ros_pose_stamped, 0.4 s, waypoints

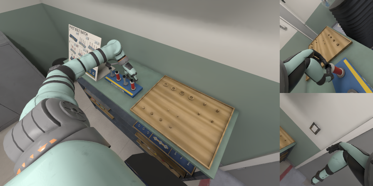R 406 -350 507, 0 0 -100, 100 0 0, 81, tips 13 -10 103, 18 89 104, 3 90 105. L 428 427 96, 1 0 -100, -10 99 0, 6, tips 15 -25 90, 15 -51 91, 5 -38 53. Base. Head 40 47. Camera 98 52 582, 45 44 -77, 64 -76 -6
right_pose: {position: {x: 0.4058, y: -0.3503, z: 0.5073}, orientation: {x: -0.707, y: -0.707, z: 0.001, w: 0.001}}
right_gripper: {position: 0.0806}
right_thumb: {thumb_x: 0.0126, thumb_y: -0.0104, thumb_z: 0.1033}
right_index: {index_x: 0.0178, index_y: 0.0890, index_z: 0.1043}
right_middle: {middle_x: 0.0034, middle_y: 0.0896, middle_z: 0.1053}
left_pose: {position: {x: 0.4284, y: 0.4267, z: 0.0956}, orientation: {x: -0.051, y: 0.999, z: -0.002, w: 0.002}}
left_gripper: {position: 0.0062}
left_thumb: {thumb_x: 0.0153, thumb_y: -0.0255, thumb_z: 0.0901}
left_index: {index_x: 0.0151, index_y: -0.0506, index_z: 0.0909}
left_middle: {middle_x: 0.0052, middle_y: -0.0378, middle_z: 0.0525}
base: {forward: 0.0000, left: 0.0000, turn_left: 0.000}
head: {pan: 0.702, tilt: 0.819}

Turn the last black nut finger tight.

right_pose: {position: {x: 0.4052, y: -0.3509, z: 0.5074}, orientation: {x: -0.707, y: -0.707, z: 0.001, w: 0.001}}
left_pose: {position: {x: 0.4284, y: 0.4265, z: 0.0961}, orientation: {x: 0.016, y: 1.000, z: 0.002, w: -0.001}}
left_gripper: {position: 0.0000}
left_thumb: {thumb_x: 0.0155, thumb_y: -0.0314, thumb_z: 0.0879}
left_index: {index_x: 0.0160, index_y: -0.0446, index_z: 0.0882}
left_middle: {middle_x: 0.0052, middle_y: -0.0374, middle_z: 0.0530}
base: {forward: 0.0001, left: -0.0002, turn_left: 0.000}
